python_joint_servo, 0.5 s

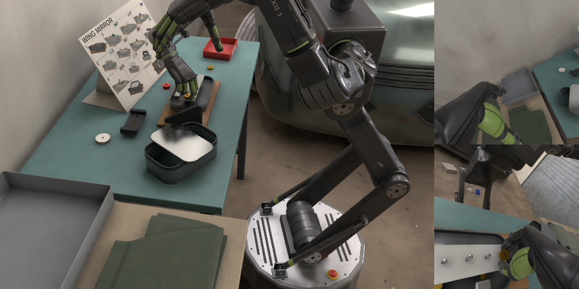R joints 92 32 -112 73 -44 77 75, 465 -150 896, -1 -1 -100, -68 74 0, 23, tips 15 28 124, 24 66 126, 6 66 126, -10 40 66, -21 39 59. L joints 125 55 -67 75 83 -110 19, 459 382 1353, 0 0 -100, -100 0 0, 96, tips 15 12 123, 21 -106 124, 4 -106 125, -13 -107 122, -28 -104 102. Torso joints 431. Base. Camera 474 1226 1791, -7 -77 -63, -100 8 1
right.servo_j([1.599, 0.566, -1.959, 1.273, -0.769, 1.338, 1.310])
right.gripper.move(0.023)
right.move_thumb(0.015, 0.028, 0.124)
right.move_index(0.024, 0.066, 0.126)
right.move_middle(0.006, 0.066, 0.126)
right.move_ring(-0.010, 0.040, 0.066)
right.move_little(-0.021, 0.039, 0.059)
left.servo_j([2.186, 0.957, -1.177, 1.315, 1.456, -1.921, 0.335])
left.gripper.move(0.096)
left.move_thumb(0.015, 0.012, 0.123)
left.move_index(0.021, -0.106, 0.124)
left.move_middle(0.004, -0.106, 0.125)
left.move_ring(-0.013, -0.107, 0.122)
left.move_little(-0.028, -0.104, 0.102)
torso.move(0.431)
base.move(0.000, 0.000, 0.000)

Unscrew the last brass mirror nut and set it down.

right.servo_j([1.630, 0.716, -1.987, 1.465, -0.780, 1.032, 1.661])
right.gripper.move(0.017)
right.move_thumb(0.015, 0.035, 0.124)
right.move_index(0.024, 0.067, 0.125)
right.move_middle(0.006, 0.066, 0.125)
left.servo_j([2.185, 0.955, -1.179, 1.312, 1.455, -1.919, 0.333])
